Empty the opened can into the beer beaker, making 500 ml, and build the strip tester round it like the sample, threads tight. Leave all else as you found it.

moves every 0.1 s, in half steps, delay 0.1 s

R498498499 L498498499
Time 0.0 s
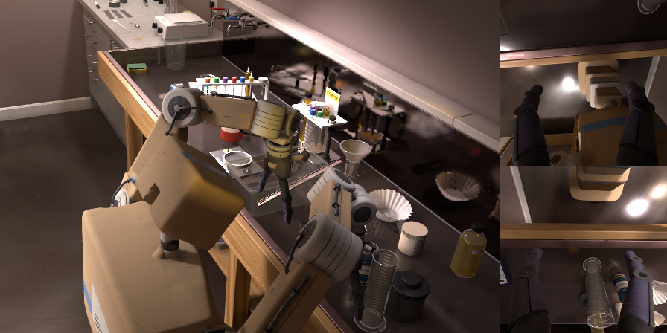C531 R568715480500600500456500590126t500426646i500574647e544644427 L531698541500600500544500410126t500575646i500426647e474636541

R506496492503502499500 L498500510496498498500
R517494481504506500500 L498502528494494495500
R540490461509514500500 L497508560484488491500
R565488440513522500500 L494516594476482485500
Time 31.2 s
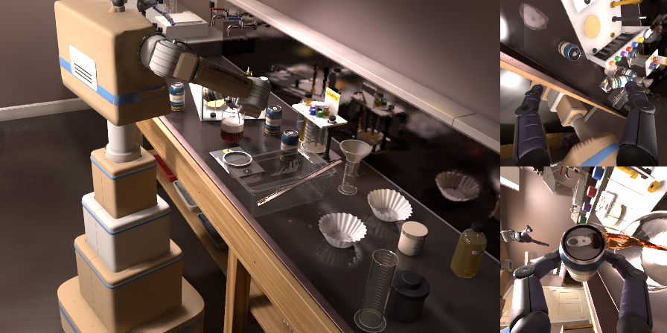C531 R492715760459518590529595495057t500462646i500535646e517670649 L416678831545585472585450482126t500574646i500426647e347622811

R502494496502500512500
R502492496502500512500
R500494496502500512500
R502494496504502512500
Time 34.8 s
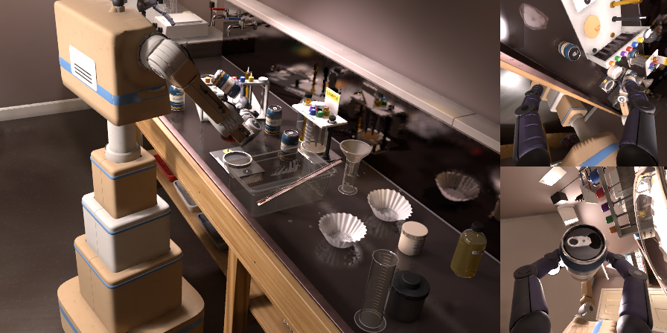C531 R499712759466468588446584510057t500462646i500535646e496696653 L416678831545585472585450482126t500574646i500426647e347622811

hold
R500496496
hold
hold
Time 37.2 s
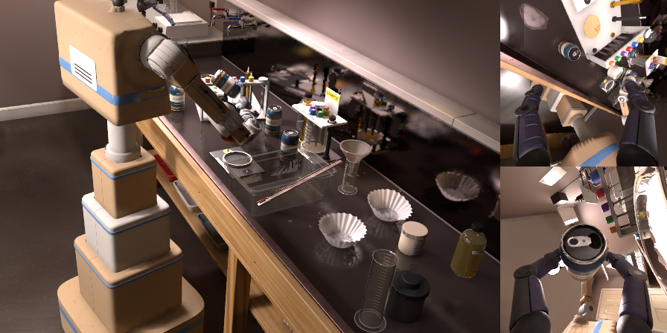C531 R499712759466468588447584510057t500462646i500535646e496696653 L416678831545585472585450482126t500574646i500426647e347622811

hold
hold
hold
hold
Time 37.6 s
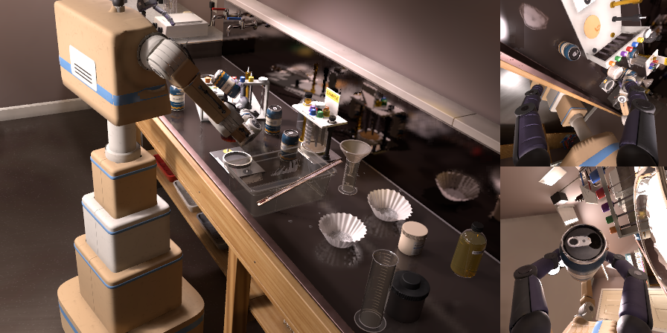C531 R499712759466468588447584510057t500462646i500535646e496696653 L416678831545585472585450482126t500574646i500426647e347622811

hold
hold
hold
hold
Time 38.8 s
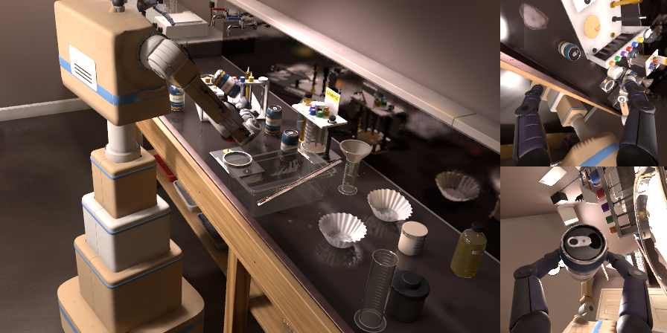C531 R499712759466468588447584510057t500462646i500535646e496696653 L416678831545585472585450482126t500574646i500426647e347622811

hold
hold
hold
hold
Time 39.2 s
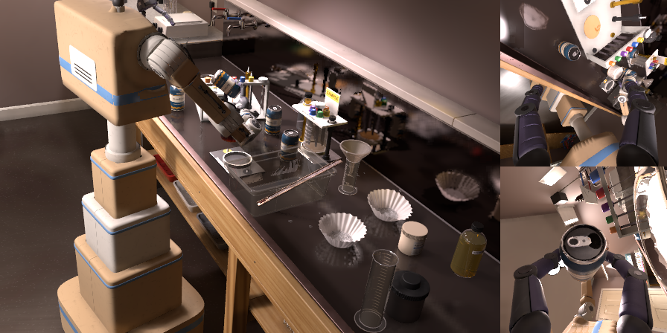C531 R499712759466468588447584510057t500462646i500535646e496696653 L416678831545585472585450482126t500574646i500426647e347622811

hold
hold
hold
hold
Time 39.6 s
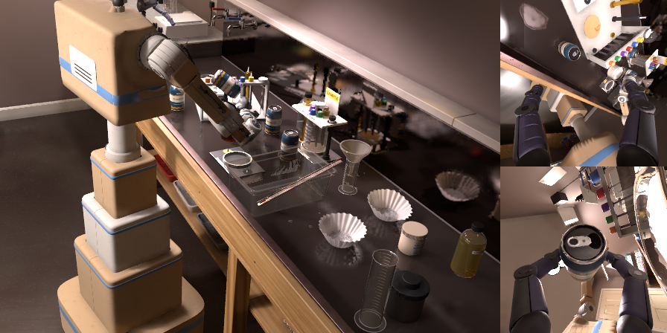C531 R499712759466468588447584510057t500462646i500535646e496696653 L416678831545585472585450482126t500574646i500426647e347622811

R496496496500500492500
R494496498498500482500
R488496500494500468500
R484494500491500454500
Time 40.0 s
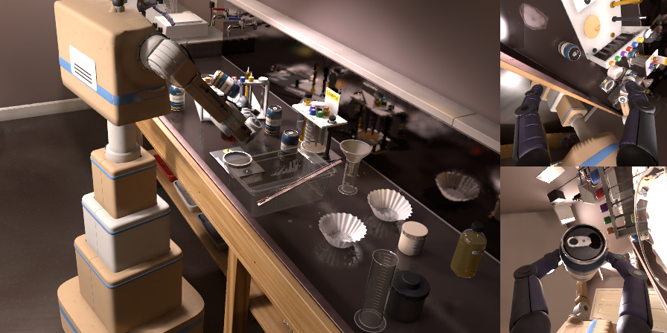C531 R497712759462475589458590508057t500462646i500535646e500693652 L416678831545585472585450482126t500574646i500426647e347622811

R482498498491500448500
R482500498489500444500
R482502498489500442500
R484506498489498442500
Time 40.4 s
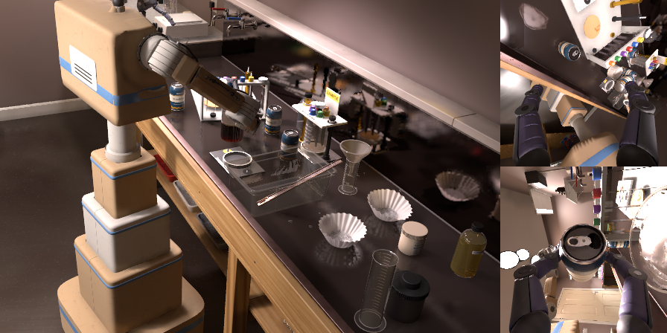C531 R493713760457498590497600501057t500462646i500535646e512681648 L416678831545585472585450482126t500574646i500426647e347622811

R488508498489498442500e536430511
R490508498487500444500
R490504498487500442500
R486500498489500442500
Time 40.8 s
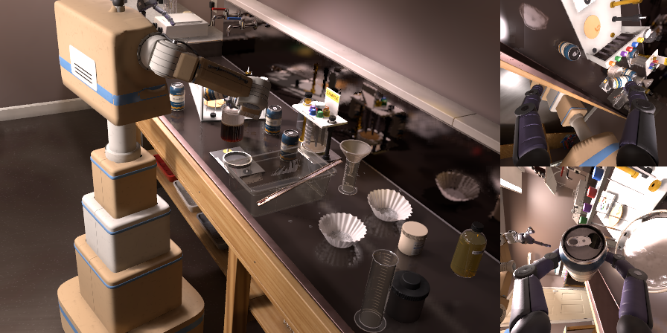C531 R491716760461520590533594493057t500462646i500535646e517670649 L416678831545585472585450482126t500574646i500426647e347622811

R484492500489500444500
R482484500489500442500
R482476500489498442500
R484474500489500444500
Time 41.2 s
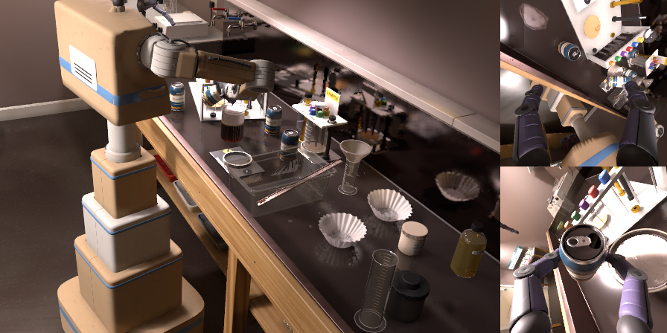C531 R488715760474541587569571487057t500462646i500535646e521657653 L416678831545585472585450482126t500574646i500426647e347622811

R488472500489500444500
R490470500487500442500
R494466498487500442500
R498466498489502444500
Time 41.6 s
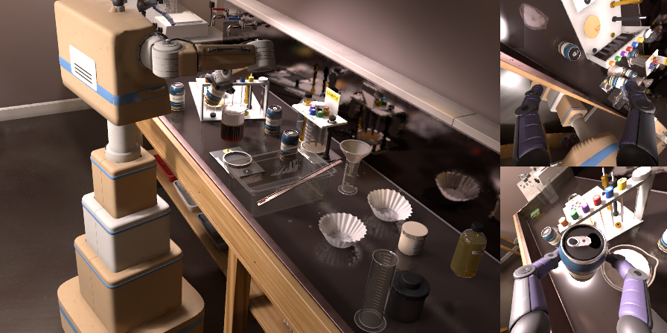C531 R487709761494555583592536483057t500462646i500535646e520643660 L416678831545585472585450482126t500574646i500426647e347622811

R518468496491506450500e469436550
R544470493491508460500
R578474489494514476500
R604482482498520492500
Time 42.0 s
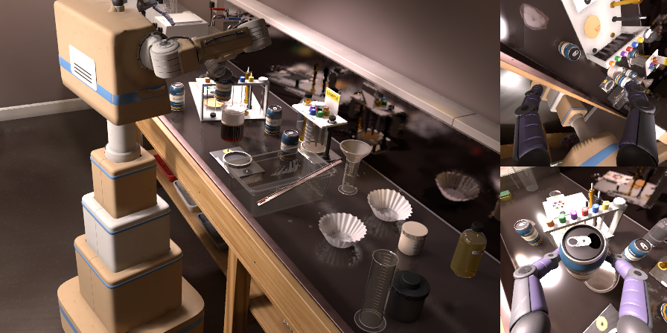C531 R493703760516559579598502478057t500462646i500535646e515630669 L416678831545585472585450482126t500574646i500426647e347622811

R610488478500520500500
R604492478500520500500
R576496483500516500500
R548498489500510500500
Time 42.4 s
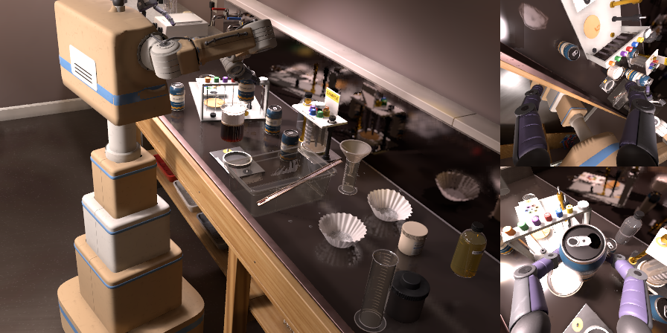C531 R517702756529559575593501463057t500462646i500535646e519628660 L416678831545585472585450482126t500574646i500426647e347622811

R522500494
R506498496500502500500
R500498496
hold
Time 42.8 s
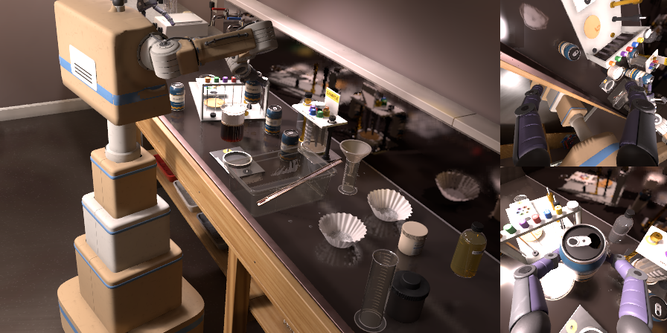C531 R520702756530559574592501461057t500462646i500535646e519628659 L416678831545585472585450482126t500574646i500426647e347622811

hold
hold
hold
hold
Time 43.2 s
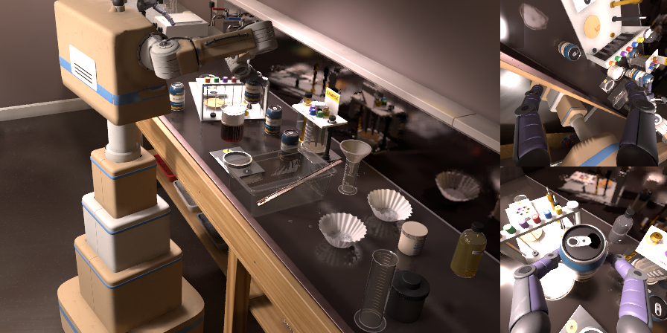C531 R520702756531559574592501461057t500462646i500535646e519628660 L416678831545585472585450482126t500574646i500426647e347622811

B499499500
B498495500
B496490499
B494485499
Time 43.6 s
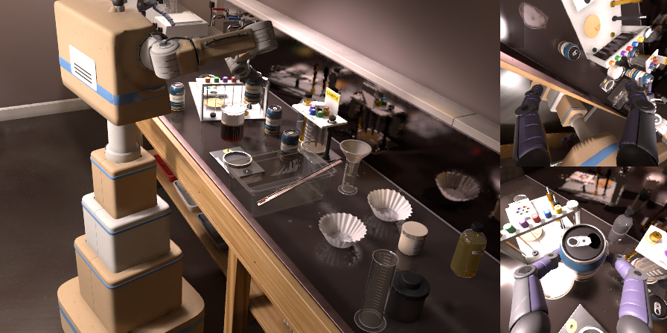C531 R520702755531560574592501461057t500462646i500535646e519628659 L416679830545585472585449482126t500574646i500426647e347622810

B492480499
R500496494 B490475499
B487470499
B486466498
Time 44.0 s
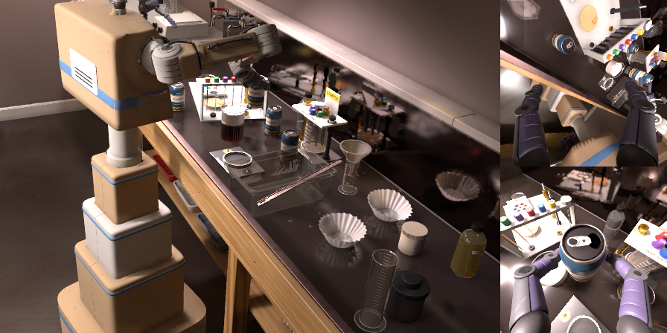C531 R524702745531559574592501461057t500462646i500535646e522628650 L420678820545585471584450482126t500574646i500426647e350622802

B485463498
B482458498
B480455497
B479451497
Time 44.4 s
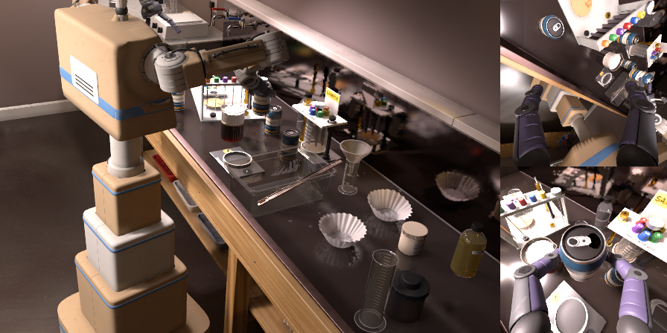C531 R529702727531560574592501460057t500462646i500535646e526628633 L425678803544585471584450482126t500574646i500426647e356622786

B478448497
B478446497
B476442497
B475441497
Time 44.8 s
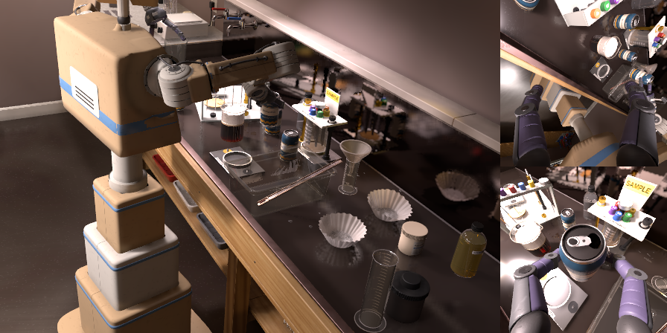C531 R536702702532559574591501460057t500462646i500535646e533628609 L433678779544585471584450481126t500574646i500426647e363622763

B474438497
B474437497
B473437497
B472435496
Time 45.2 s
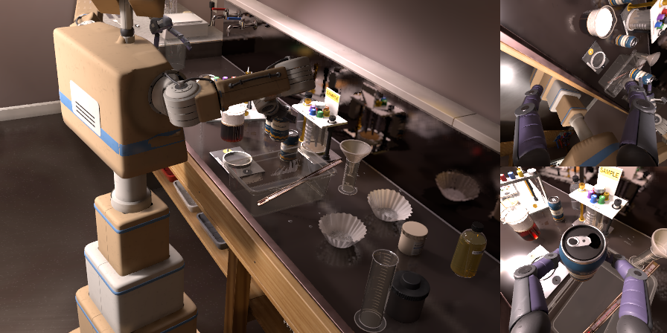C531 R546702670533559574591501459057t500462646i500535646e542628573 L443678748544585470584450480126t500574646i500426647e374622730

B473434496
B473435496
B473435497
B473437497
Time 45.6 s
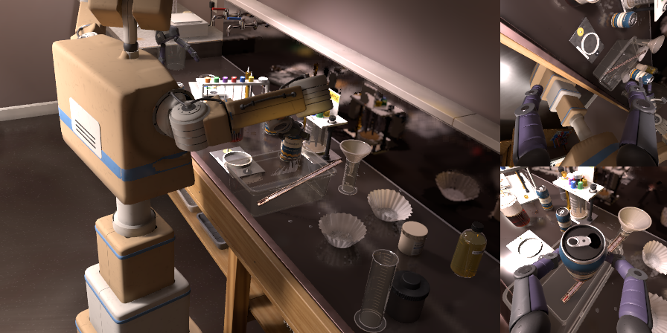C531 R553702642533559573591501458057t500462646i500535646e547628550 L452678721543585470584450479126t500574646i500426647e381622708

B473436497
B473437496
B475439496
B476443497
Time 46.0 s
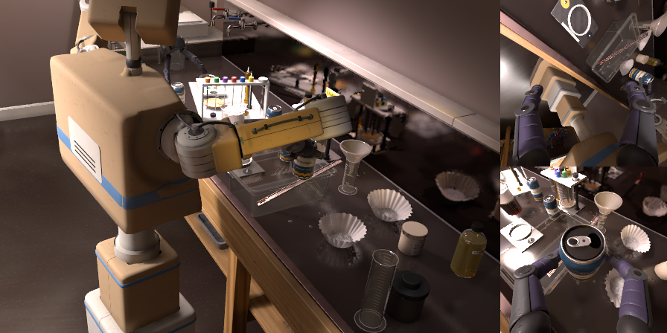C531 R561702613534559573590501457057t500462646i500535646e554628520 L460678693543585470584450478126t500574646i500426647e390622680

B477444497
B477446497
B478449497
B480453498
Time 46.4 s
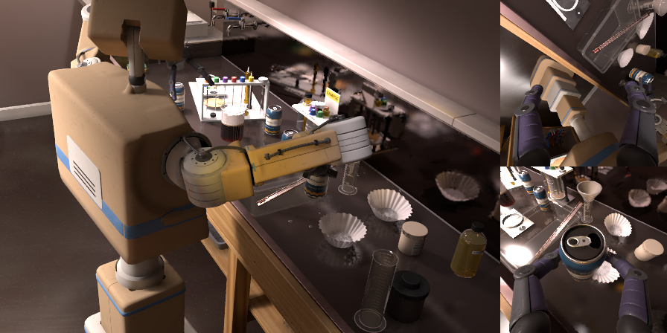C531 R567702587535560572590501456057t500462646i500535646e560628494 L468678668543585469583450478126t500574646i500426647e397622655

B483457498
B484461498
B485466498
B487469498
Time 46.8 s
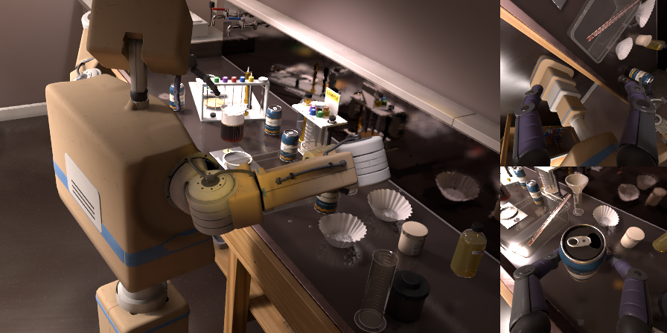C531 R572702568535559572590501456057t500462646i500535646e564628474 L473678649543585469583450477126t500574646i500426647e403622636

B489473499
B491477499
B492482499
B495488499
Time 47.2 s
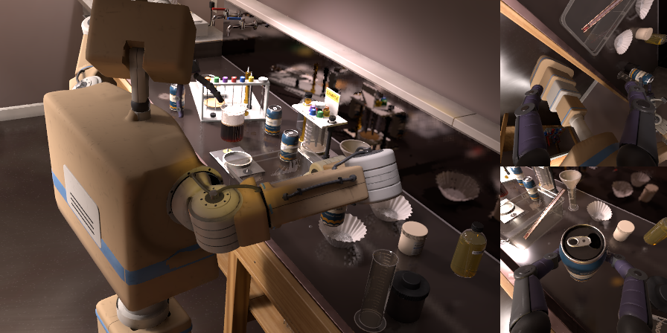C531 R575702555535559572589501455057t500462646i500535646e567628461 L476678637543585469583450477126t500574646i500426647e406622623

B497492500
hold
hold
hold
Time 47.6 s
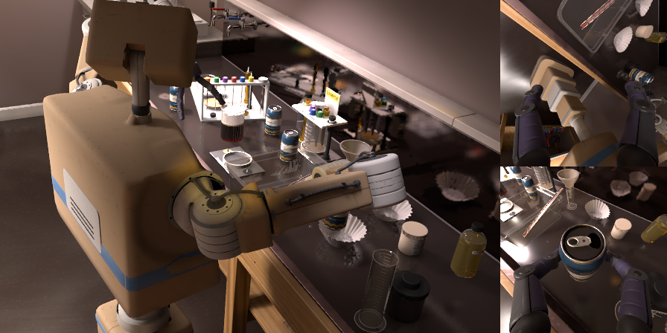C531 R576702553535559572589501455057t500462646i500535646e568628457 L477678635543585469583450477126t500574646i500426647e407622620

hold
hold
hold
hold
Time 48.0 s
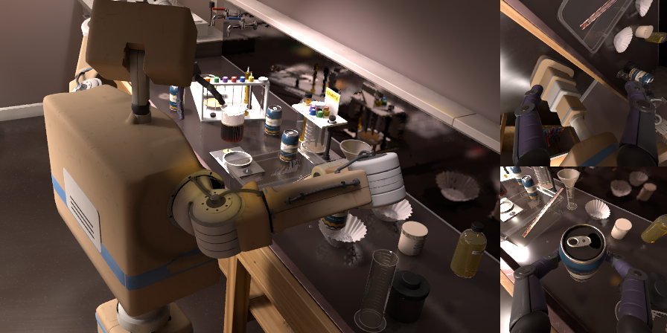C531 R576702553536559572589501455057t500462646i500535646e568628457 L477678635543585469583450477126t500574646i500426647e407622620

hold
hold
hold
hold
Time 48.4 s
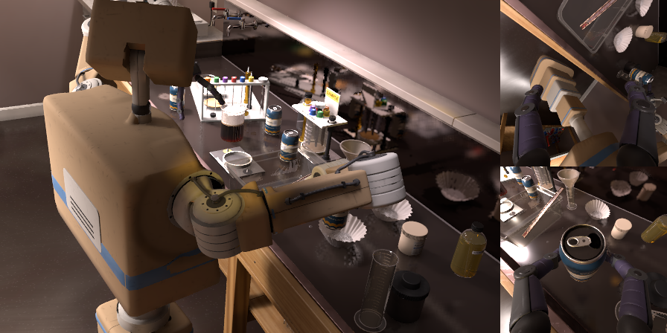C531 R576702553536559572589501455057t500462646i500535646e568628457 L477678635543585469583450477126t500574646i500426647e407622620

hold
hold
hold
hold
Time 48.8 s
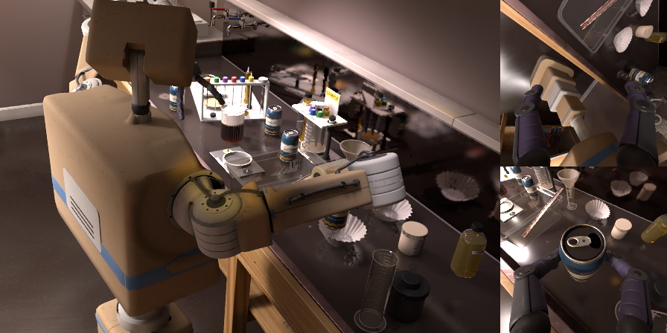C531 R576702553536559572589501455057t500462646i500535646e568628457 L477678635543585469583450477126t500574646i500426647e407622620

hold
hold
hold
hold
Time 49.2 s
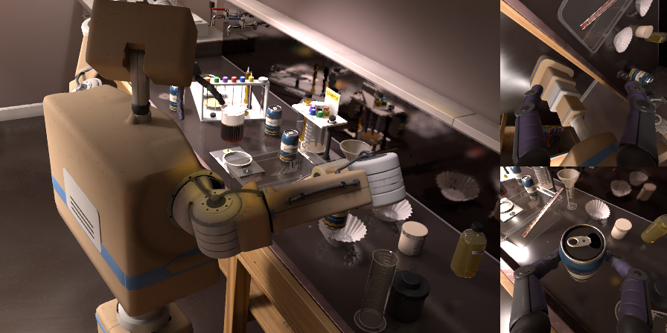C531 R576702553536559572589501455057t500462646i500535646e568628457 L477678635543585469583450477126t500574646i500426647e407622620

hold
hold
hold
R513500493500502500500
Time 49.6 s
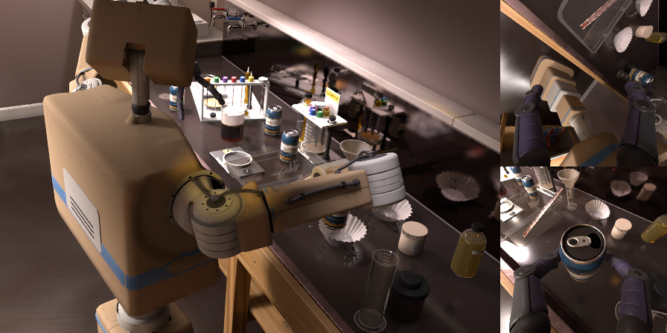C531 R576702553536559572589501455057t500462646i500535646e568628457 L477678635543585469583450477126t500574646i500426647e407622620

R531504489500504500500
R557516483500508500500
R576530478500514500500
R580550475502520500500
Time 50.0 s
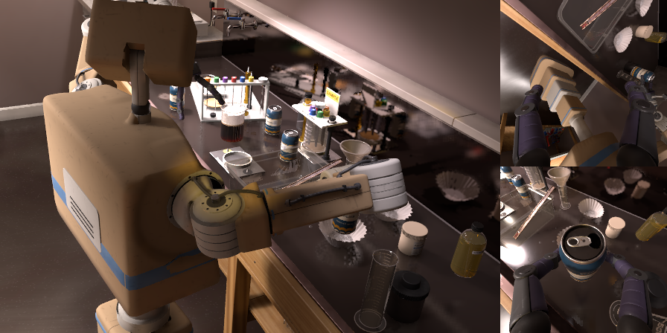C531 R585705551539560570587501451057t500462646i500535646e569629455 L477678635543585469583450477126t500574646i500426647e407622620

R574568476502522500500
R557586481502520498500
R535596489500518498500
R515598493500514500500
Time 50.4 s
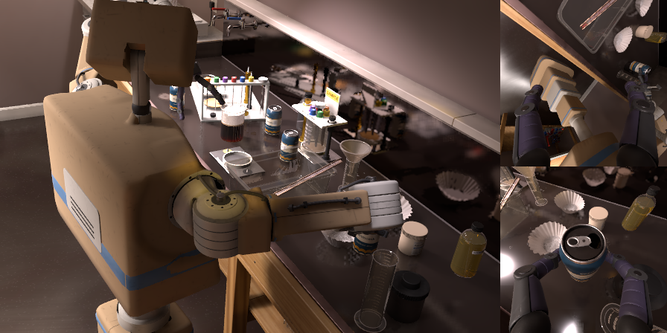C531 R600724547550559563578501438057t500462646i500535646e569645457 L477678635543585469583450477126t500574646i500426647e407622620

R502590496500508500500
R496568496
R496548496
R498528498502502500500
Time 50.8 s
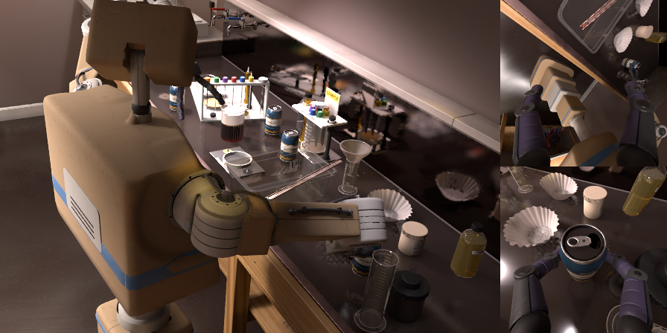C531 R601738546552560561576501435057t500462646i500535646e566655461 L477678635543585469583450477126t500574646i500426647e407622620

R498518498
hold
hold
hold
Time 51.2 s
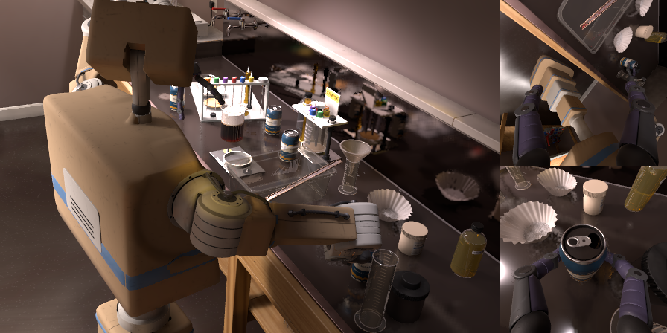C531 R601742547552559561575501434057t500462646i500535646e565659463 L477678635543585469583450477126t500574646i500426647e407622620

hold
hold
hold
hold
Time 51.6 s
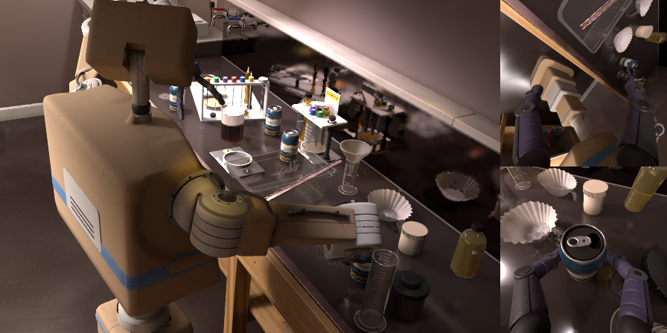C531 R601742547552559561575501434057t500462646i500535646e565659463 L477678635543585469583450477126t500574646i500426647e407622620

hold
hold
hold
hold
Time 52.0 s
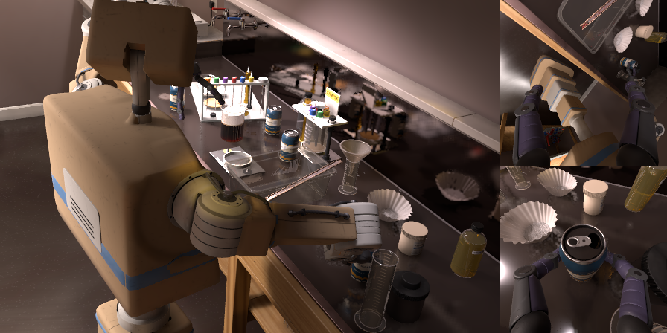C531 R601742547552559561575501434057t500462646i500535646e565659463 L477678635543585469583450477126t500574646i500426647e407622620

hold
hold
hold
hold
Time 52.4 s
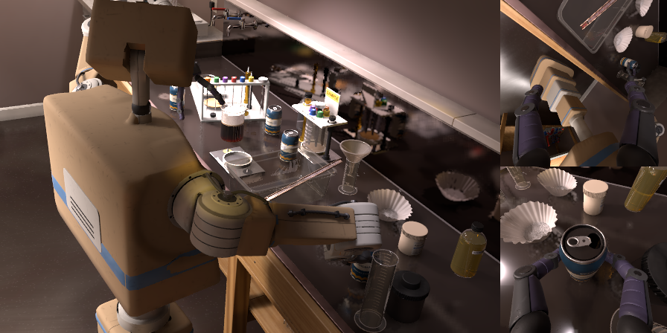C531 R601742547552559561575501434057t500462646i500535646e565659463 L477678635543585469583450477126t500574646i500426647e407622620

hold
hold
hold
hold
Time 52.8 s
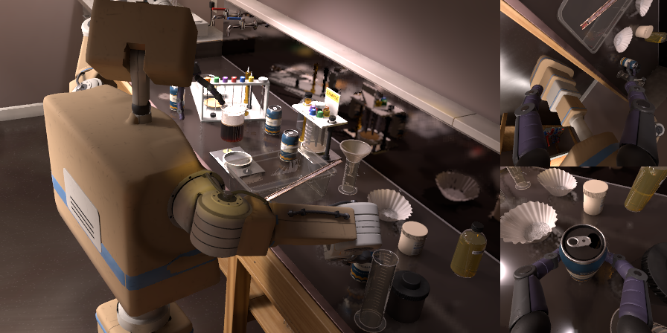C531 R601742547552559561575501434057t500462646i500535646e565659463 L477678635543585469583450477126t500574646i500426647e407622620

hold
hold
hold
hold
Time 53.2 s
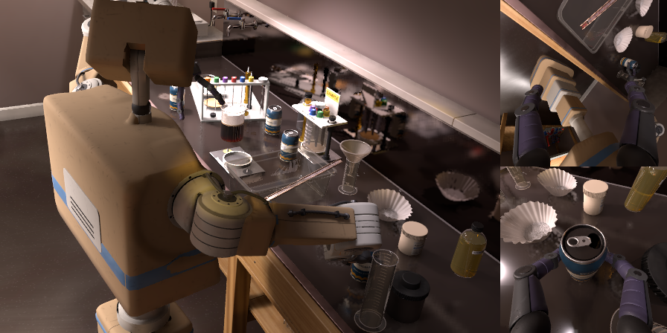C531 R601742547552559561575501434057t500462646i500535646e565659463 L477678635543585469583450477126t500574646i500426647e407622620

hold
hold
R500498496
R500500496
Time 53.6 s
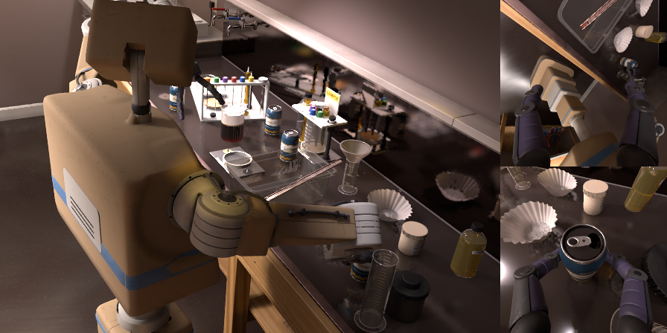C531 R601742547552559561575501434057t500462646i500535646e565659463 L477678635543585469583450477126t500574646i500426647e407622620

R500504496
R498506498
R498508498500500498500
R500506496
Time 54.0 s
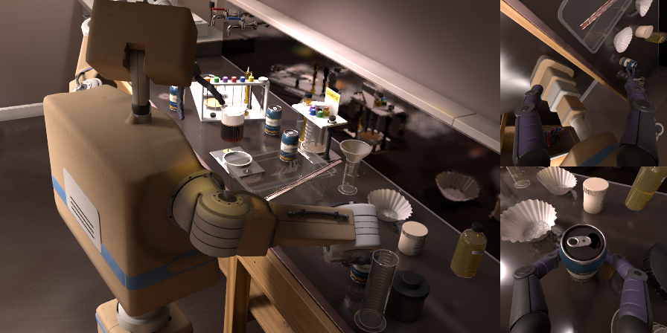C531 R600744547552559561575501434057t500462646i500535646e564660463 L477678635543585469583450477126t500574646i500426647e407622620

R500504496
hold
hold
R500498496
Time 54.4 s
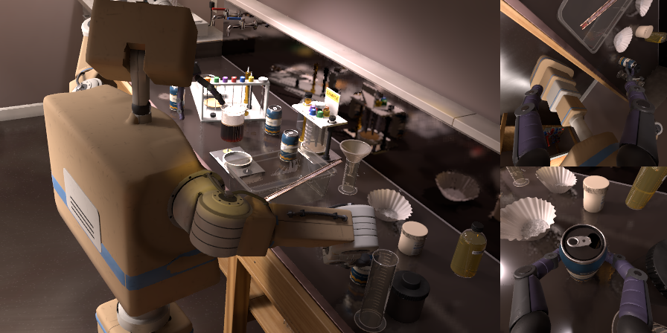C531 R601745547553559561575501434057t500462646i500535646e564661463 L477678635543585469583450477126t500574646i500426647e407622620

hold
hold
hold
hold
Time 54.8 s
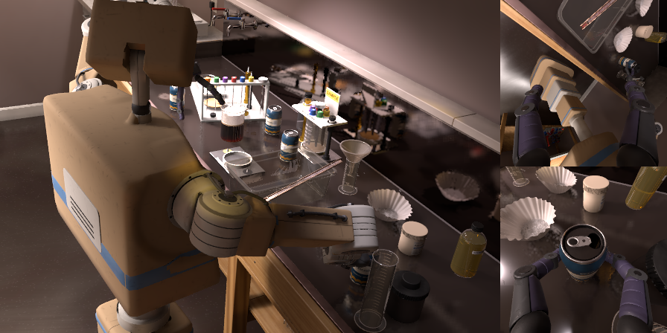C531 R601745547553559561575501434057t500462646i500535646e564661463 L477678635543585469583450477126t500574646i500426647e407622620

hold
Rt500517497i500475494
Rt500506499i500491499
Rt500499500i500501500
